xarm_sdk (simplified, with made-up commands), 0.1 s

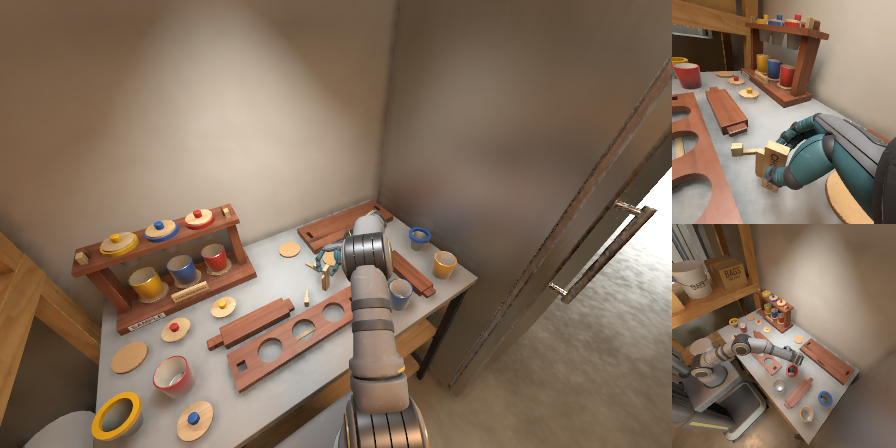R 494 -163 80, -30 49 -82, 86 51 0, 28, tips 13 19 104, 20 60 105, 5 59 105. Base. Camera 12 111 711, 66 -42 -62, -54 -84 0
arm.set_servo_cartesian([493.7, -162.5, 80.5, -180.0, -35.0, 121.0])
arm.set_gripper_position(291)
arm.move_thumb(12.6, 19.3, 104.2)
arm.move_index(19.9, 59.7, 105.0)
arm.move_middle(5.5, 59.3, 105.0)
base.move(0.0, 0.0, 0.0)

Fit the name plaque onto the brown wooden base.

arm.set_servo_cartesian([492.9, -162.6, 79.5, -179.9, -35.0, 121.0])
arm.set_gripper_position(244)
arm.move_thumb(12.6, 23.3, 104.2)
arm.move_index(19.9, 55.7, 105.0)
arm.move_middle(5.5, 54.3, 105.0)
base.move(0.0, -0.1, 0.0)
